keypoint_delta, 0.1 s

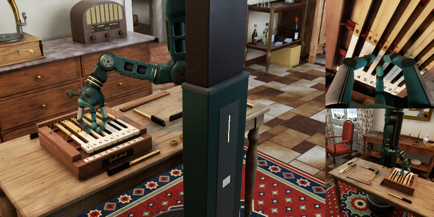R -269 581 1174, -3 100 -5, 78 6 62, 24, tips 0 -22 154, 16 9 152, -17 10 152. Base. Camera 680, -1 40 92, 100 3 0

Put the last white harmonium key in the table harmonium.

R500500500495500496505500504t500498499i504502500m497501500 B500500500
